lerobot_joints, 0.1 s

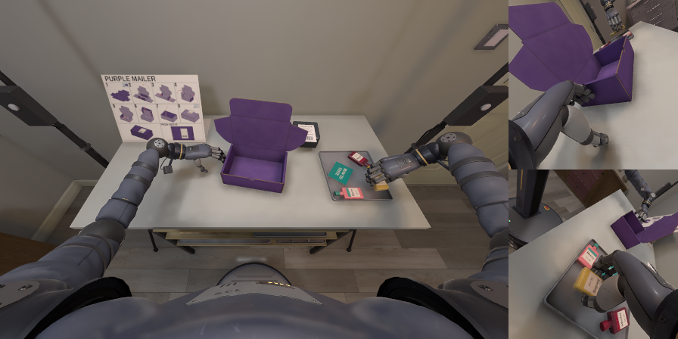R joints 31 60 -24 64 99 -95 -109, 462 -481 360, 8 1 -100, -13 99 0, 43, tips 16 17 124, 21 76 126, 4 76 125, -13 76 122, -27 73 109. L joints 29 30 -22 73 91 -71 -69, 561 171 333, 4 -38 -92, -31 88 -37, 77, tips 15 -1 124, 21 -93 126, 4 -93 125, -12 -94 121, -28 -95 107. Torso joints 743. Base. Head 0 54. Camera 123 -1 919, 58 0 -81, 0 -100 0
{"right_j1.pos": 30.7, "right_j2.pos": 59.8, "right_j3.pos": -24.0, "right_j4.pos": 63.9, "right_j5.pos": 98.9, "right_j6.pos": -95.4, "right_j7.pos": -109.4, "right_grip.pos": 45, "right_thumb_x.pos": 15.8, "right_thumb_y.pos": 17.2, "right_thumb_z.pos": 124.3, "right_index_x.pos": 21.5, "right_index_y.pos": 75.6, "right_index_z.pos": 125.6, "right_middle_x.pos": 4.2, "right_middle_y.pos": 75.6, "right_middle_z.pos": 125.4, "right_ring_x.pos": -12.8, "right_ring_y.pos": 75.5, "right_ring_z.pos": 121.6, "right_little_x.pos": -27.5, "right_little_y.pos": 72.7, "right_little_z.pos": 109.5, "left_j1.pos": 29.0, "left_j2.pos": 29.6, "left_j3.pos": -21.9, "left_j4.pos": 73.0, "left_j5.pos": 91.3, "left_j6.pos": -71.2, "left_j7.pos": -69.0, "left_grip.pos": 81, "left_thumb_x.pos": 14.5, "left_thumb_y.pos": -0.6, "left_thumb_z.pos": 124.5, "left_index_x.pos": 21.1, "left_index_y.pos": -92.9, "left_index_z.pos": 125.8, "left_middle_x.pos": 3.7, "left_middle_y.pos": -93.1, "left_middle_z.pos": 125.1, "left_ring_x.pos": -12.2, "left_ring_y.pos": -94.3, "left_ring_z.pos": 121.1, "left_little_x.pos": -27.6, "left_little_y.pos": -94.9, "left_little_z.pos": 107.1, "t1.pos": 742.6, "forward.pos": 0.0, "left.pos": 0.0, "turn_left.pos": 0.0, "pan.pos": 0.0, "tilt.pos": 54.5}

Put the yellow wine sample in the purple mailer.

{"right_j1.pos": 27.2, "right_j2.pos": 60.3, "right_j3.pos": -22.4, "right_j4.pos": 75.2, "right_j5.pos": 99.9, "right_j6.pos": -91.6, "right_j7.pos": -99.1, "right_grip.pos": 30, "right_thumb_x.pos": 16.5, "right_thumb_y.pos": 39.7, "right_thumb_z.pos": 119.4, "right_index_x.pos": 21.1, "right_index_y.pos": 62.4, "right_index_z.pos": 123.4, "right_middle_x.pos": 3.8, "right_middle_y.pos": 68.4, "right_middle_z.pos": 124.2, "right_ring_x.pos": -12.6, "right_ring_y.pos": 72.1, "right_ring_z.pos": 121.1, "right_little_x.pos": -27.4, "right_little_y.pos": 72.5, "right_little_z.pos": 109.5, "left_j1.pos": 29.0, "left_j2.pos": 29.6, "left_j3.pos": -21.9, "left_j4.pos": 72.9, "left_j5.pos": 91.4, "left_j6.pos": -71.2, "left_j7.pos": -69.0, "left_grip.pos": 81, "left_thumb_x.pos": 14.2, "left_thumb_y.pos": -0.1, "left_thumb_z.pos": 124.5, "left_index_x.pos": 21.0, "left_index_y.pos": -93.0, "left_index_z.pos": 125.8, "left_middle_x.pos": 3.6, "left_middle_y.pos": -92.8, "left_middle_z.pos": 125.1, "left_ring_x.pos": -12.2, "left_ring_y.pos": -94.3, "left_ring_z.pos": 121.1, "left_little_x.pos": -27.6, "left_little_y.pos": -95.0, "left_little_z.pos": 107.2, "t1.pos": 742.6, "forward.pos": 0.0, "left.pos": 0.0, "turn_left.pos": 0.0, "pan.pos": -0.1, "tilt.pos": 54.4}
